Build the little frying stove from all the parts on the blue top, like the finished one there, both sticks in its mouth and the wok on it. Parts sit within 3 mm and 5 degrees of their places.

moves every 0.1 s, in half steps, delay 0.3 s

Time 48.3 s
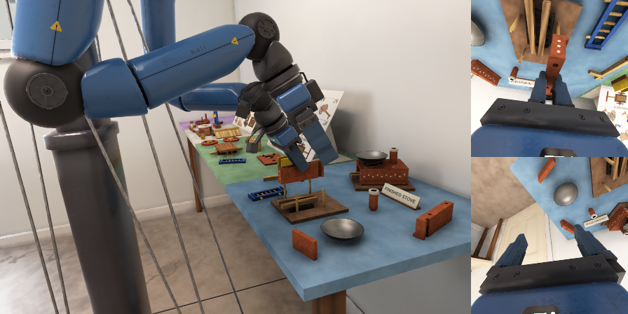C516 R537539386546589497506500600094e440500353 L540568451548587513472501596017e444505484

L500508500
L500498500
hold
hold
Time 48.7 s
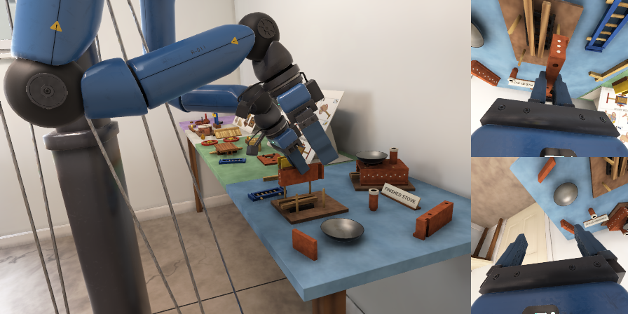C516 R537539386546589497506500600094e440500353 L540569451548587513472501596017e444505484

hold
hold
hold
hold
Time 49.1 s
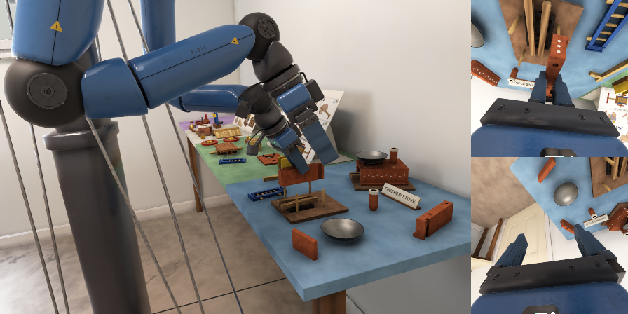C516 R537539386546589497506500600094e440500353 L540569451548587513472501596017e444505484

L500502500
L500504500
L500506500
hold
L500500500
L500502500
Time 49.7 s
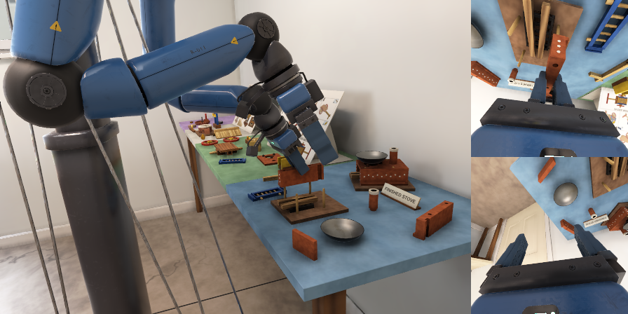C516 R537539386546589497506500600094e440500353 L540570451548587513472501596017e444505484

L500504500
L500506500
L500506500
L500506500
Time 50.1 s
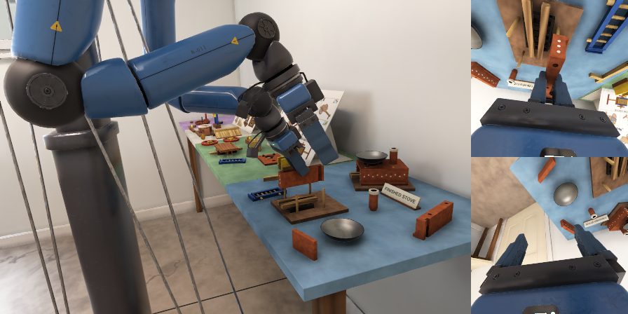C516 R537539386546589497506500600094e440500353 L540571451548587513472501596017e444505484

L500504500
L500504500
L500504500
L500506500
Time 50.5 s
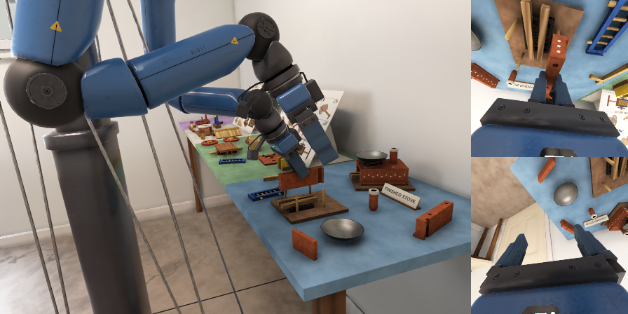C516 R537539386546589497506500600094e440500353 L540572451548587513472501596017e444505484

L500506500
L500504500
L500504500
L500506500
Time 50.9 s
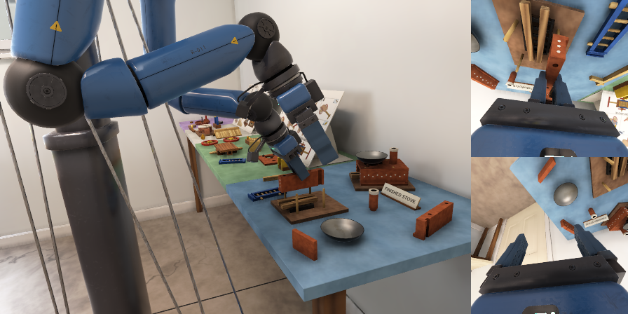C516 R537539386546589497506500600094e440500353 L540574451548587513472501596017e445505484

L500506500
L500504500
L500504500
L500506500
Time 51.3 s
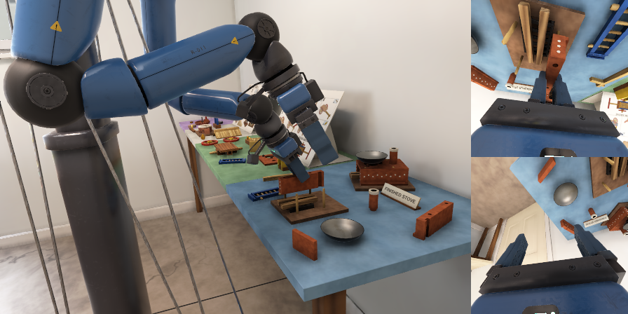C516 R537539386546589497506500600094e440500353 L540575451548587513472501596017e445505484

L500506500
L500504500
L500504500
L500506500
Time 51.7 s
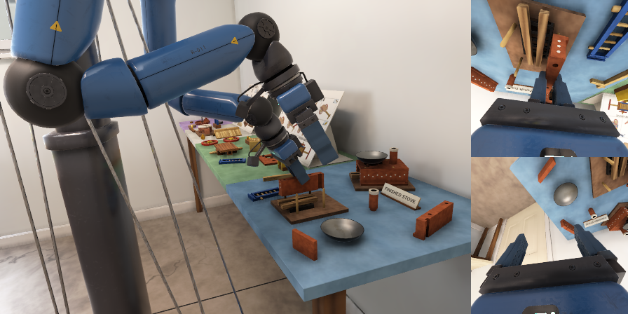C516 R537539386546589497506500600094e440500353 L540576451548587513472501596017e445505483

L500506500
L500504500
L500504500
L500506500
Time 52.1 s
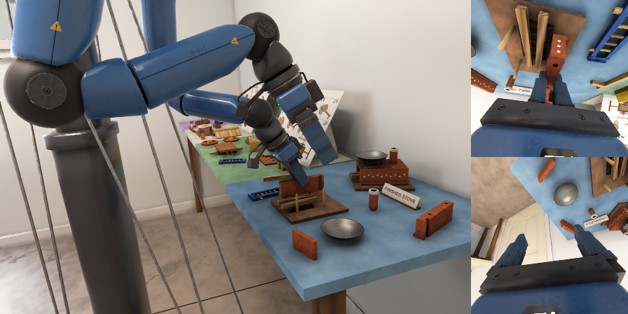C516 R537539386546589497506500600094e440500353 L540578451548587513472501596017e446505483

L500506500
L500504500
L500504500
L500504500
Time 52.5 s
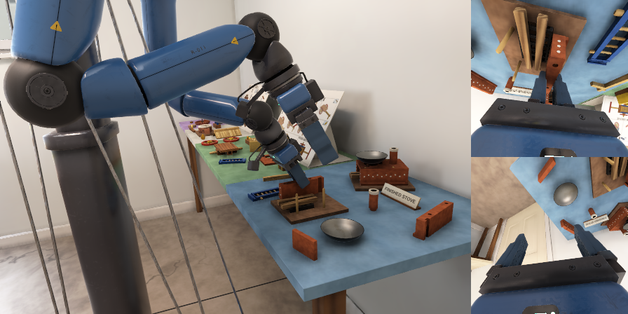C516 R537539386546589497506500600094e440500353 L540579451548587513472501596017e446505483

L500506500
L500506500
L500504500
L500504500
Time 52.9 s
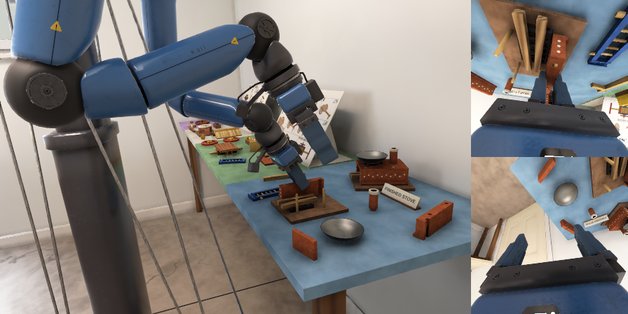C516 R537539386546589497506500600094e440500353 L540581451548587513472501596017e446505483

L500504500
L500504500
L500506500
L500506500
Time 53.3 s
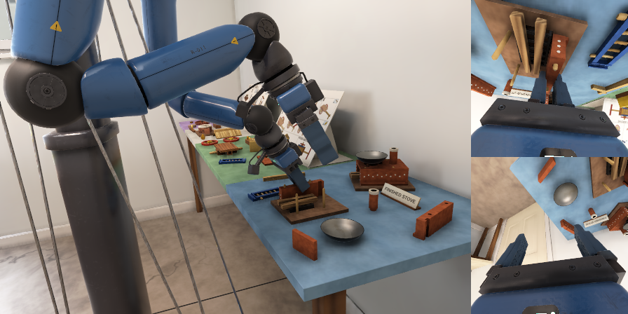C516 R537539386546589497506500600094e440500353 L540582451548587513472501596017e447505483

hold
hold
hold
hold
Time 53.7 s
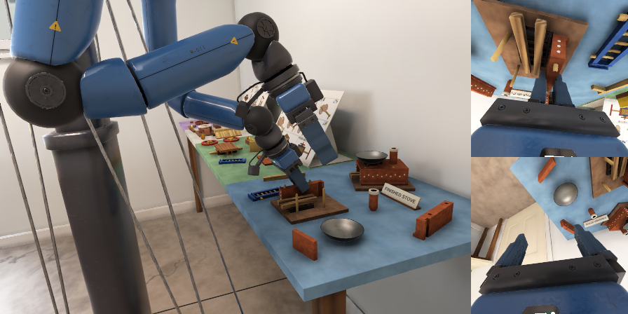C516 R537539386546589497506500600094e440500353 L540582451549586514472500596017e447505482

hold
L500504500
L498504499
L497504500
L497504503
hold
L499506504
hold
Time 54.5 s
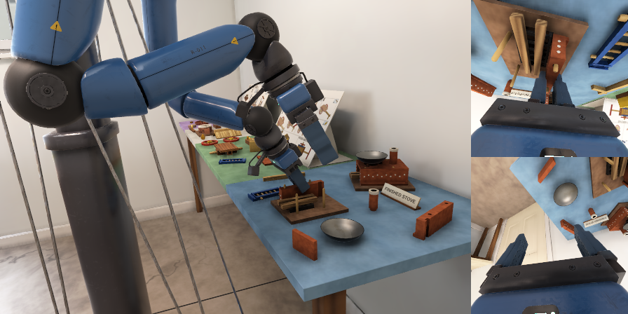C516 R537539386546589497506500600094e440500353 L540582451549586513472501596017e446505483

L502506504
hold
L503504503
L504506501
L506506500
L504506498
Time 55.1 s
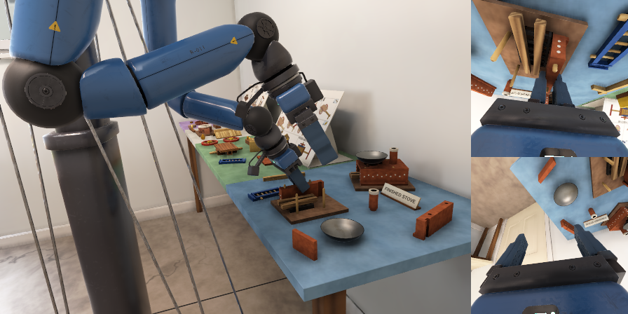C516 R537539386546589497506500600094e440500353 L540582451549586514472501596017e446505483

L505504497
hold
L504504495
L502504494
hold
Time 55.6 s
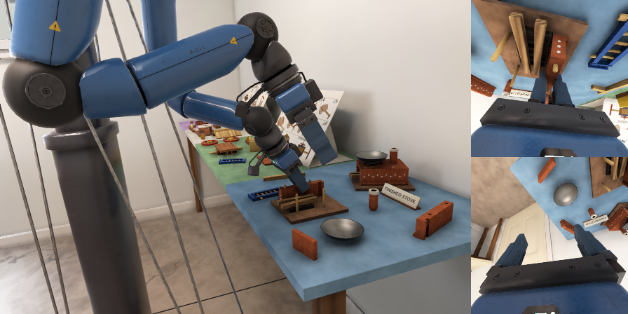C516 R537539386546589497506500600094e440500353 L540582451549586514472500596017e447506482

L500504497
L498504496
hold
L497504497
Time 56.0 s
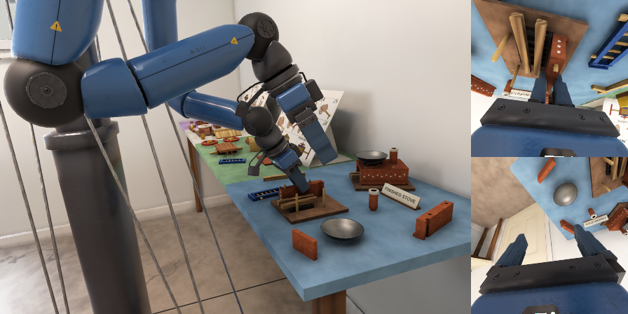C516 R537539386546589497506500600094e440500353 L540582451549586514472500596017e447506483

L494504500
hold
L497504503
L499504504
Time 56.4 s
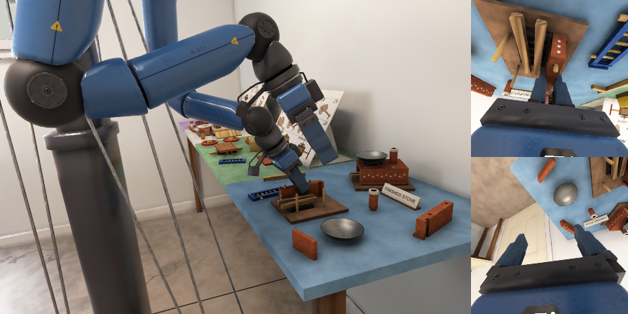C516 R537539386546589497506500600094e440500353 L540582451549586514472500596017e447505483

L498506506
L499506507
L502506507500500503500
L504506508
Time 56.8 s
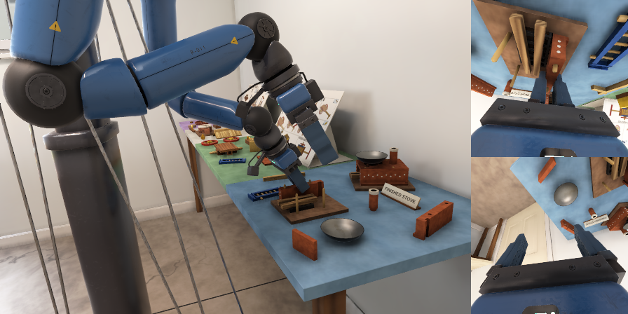C516 R537539386546589497507500600094e440500352 L539582451549586513473501596017e446505483

L505506507
hold
hold
L503508505
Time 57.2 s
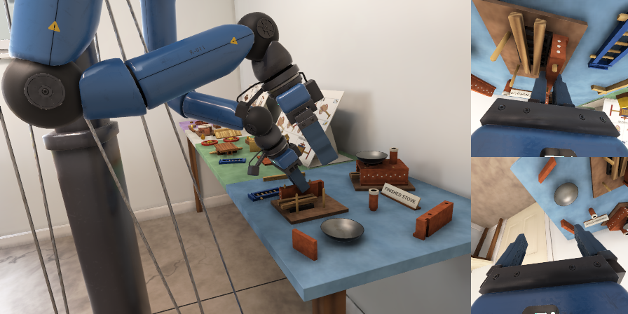C516 R537539386546589497506500600094e440500352 L540582452549586513472501596017e446505482

L502508501500498503500
L500506500
L497506500499498502500
L496506499
L494506498499500502500
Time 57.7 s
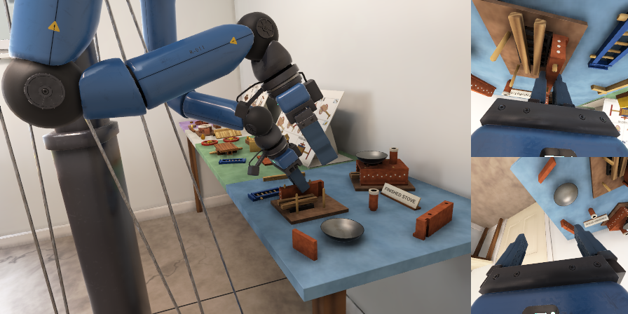C516 R537539386546589497506500600094e440500353 L540582451549586514472500596017e447506482

L494506498499502502500
hold
L497504500499502502500
L498504499
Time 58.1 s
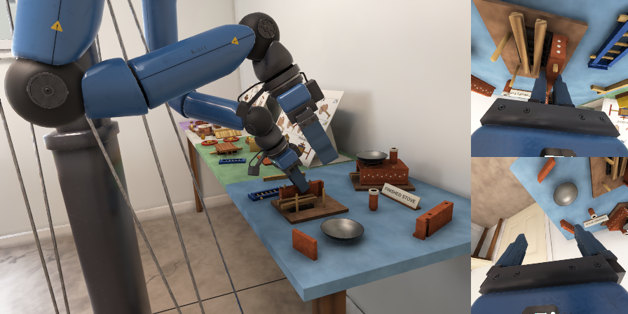C516 R537539386546589497506500600094e440500353 L539582451549586514472500596017e447505483

L500506497
L498506496
L498504493
hold
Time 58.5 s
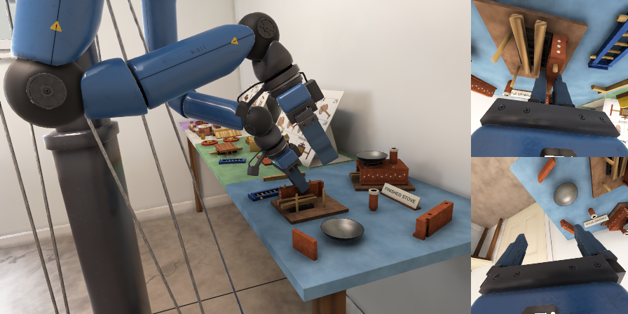C516 R537539386546589497506500600094e440500353 L539582451549586514473500596017e447505483

L498504490
L497504487
L496504489
L497504495500500500500
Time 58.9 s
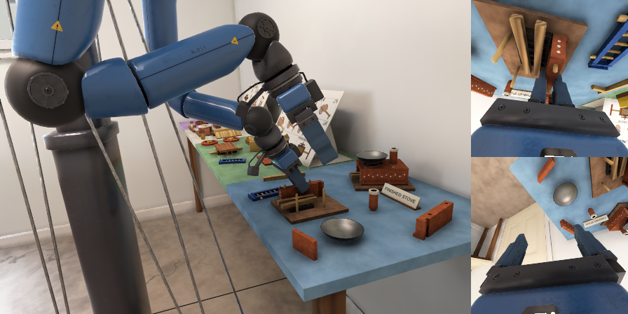C516 R537539387546589497506500600094e440500353 L539582451549586514473500596017e447506483

L498502499
hold
L494502500
L490500499
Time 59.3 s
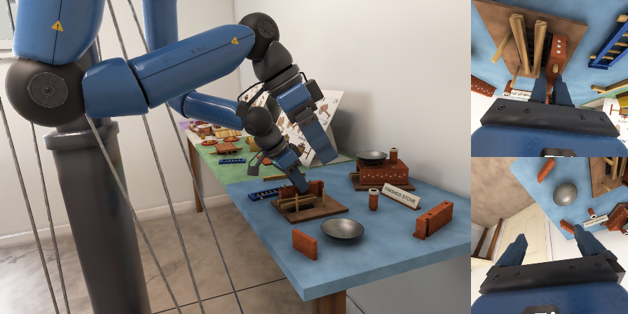C516 R537539386546589497507500600094e440500353 L539582451549586514472500596017e447506483

L490498499
L488496498
L487498500
L489502501500498500500
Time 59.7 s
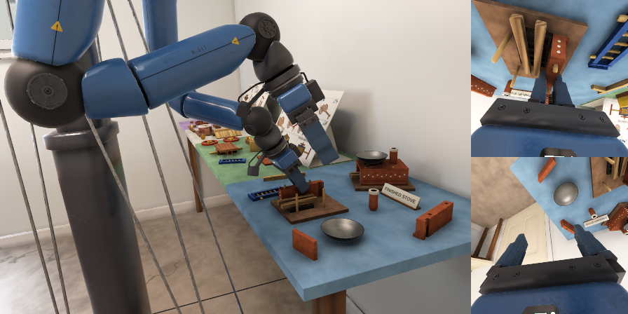C516 R538539386546589497507500600094e440500352 L539582451549586514472500596017e446505483

L489506501
L489508501
L490508502
L493508502500502500500
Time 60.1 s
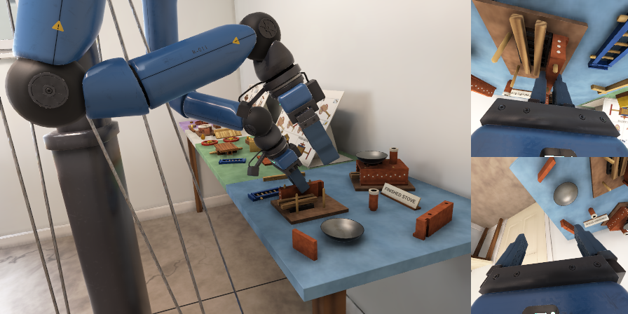C516 R538539386546589497506500600094e440500353 L539582451549586514472500596017e446505483

L496506505500504500500
L499506504
L502504504
L502506504502500501500
L502506504502498501500
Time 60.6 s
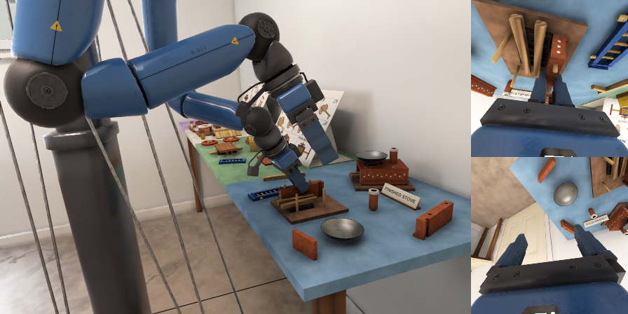C516 R537539386546589497506500600094e440500353 L539582451549586513473500596017e446505483

hold
hold
L502504504
L503504505
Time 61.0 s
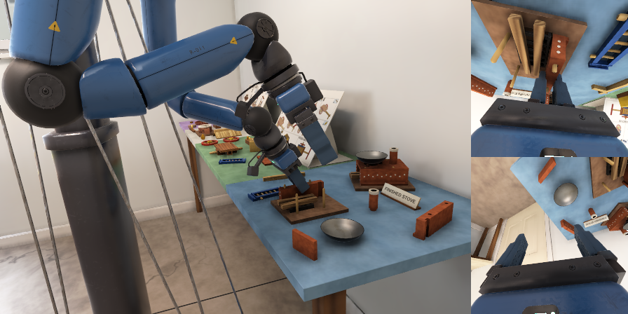C516 R537539386546589497506500600094e440500353 L540582451549586514473500596017e446505483

L503506505
L505506507
L506506505
L508506506
L510506506
hold
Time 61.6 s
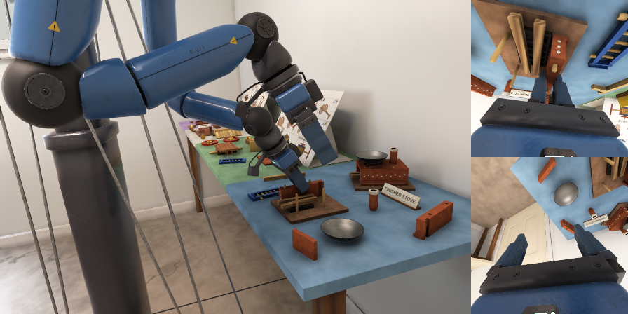C516 R537539386546589497506500600094e440500353 L540582452549586514473500596017e447506482

L509504502500498500500
L504506501
L503504500498500499500
L501502498
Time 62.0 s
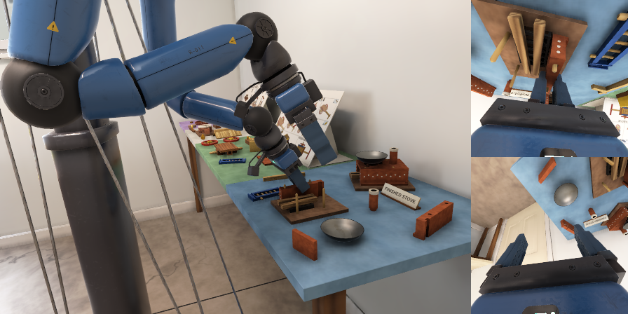C516 R537539386546589497506500600094e440500353 L540582451549586514472500596017e447506482

L498500499
L497498497
L497500500
L497502500
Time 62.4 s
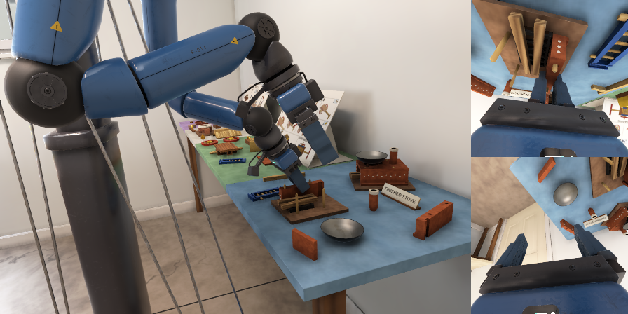C516 R537539386546589497506500600094e440500353 L540582451549586514472500596017e447505483

hold
L498504499
L500504500
L500504497
hold
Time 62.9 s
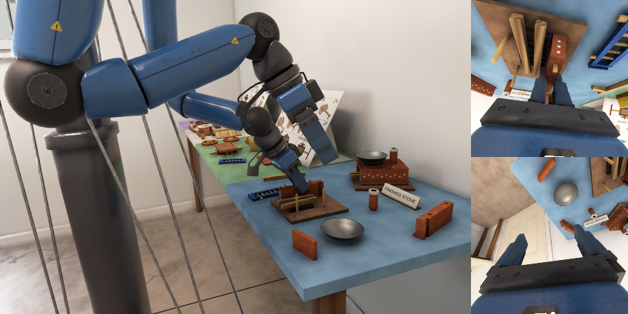C516 R537539386546589497506500600094e440500353 L539582451549586514472500596017e446505483

L500504494
L501504493
hold
L499504489
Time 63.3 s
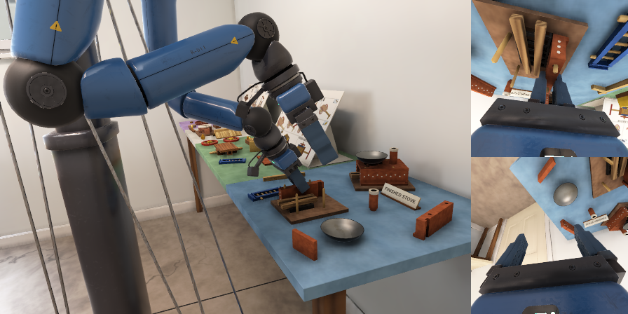C516 R537539386546589497506500600094e440500353 L539582451549586514472500596017e447505483

L497502487
hold
L499502492
L500502497
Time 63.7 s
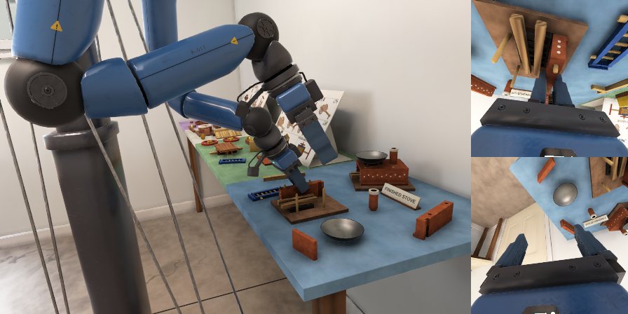C516 R537539387546589497506500600094e440500353 L539582451549586514472500596017e447506483

L502502501
L502502504498498499500
L502502504
L502502504500496500500
